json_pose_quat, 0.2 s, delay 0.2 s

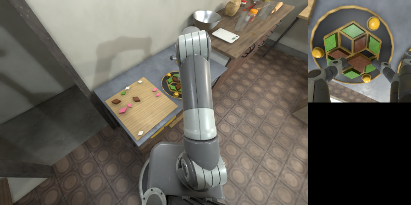R 725 1 89, 1 0 -100, 97 -23 1, 63, tips 0 -44 176, 30 112 167, 0 42 178, -30 115 165. Camera 10 162 784, 53 4 -84, 7 -100 0
{"arm": {"position": [0.725, 0.001, 0.089], "rotation": [0.004, 0.784, 0.620, 0.003], "gripper": 0.063, "thumb": [0.000, -0.044, 0.176], "index": [0.030, 0.112, 0.167], "middle": [0.000, 0.042, 0.178], "ring": [-0.030, 0.115, 0.165]}}

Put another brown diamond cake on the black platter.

{"arm": {"position": [0.745, -0.012, 0.067], "rotation": [0.012, 0.788, 0.615, 0.008], "gripper": 0.048, "thumb": [0.000, -0.042, 0.176], "index": [0.030, 0.118, 0.162], "middle": [0.000, 0.039, 0.178]}}
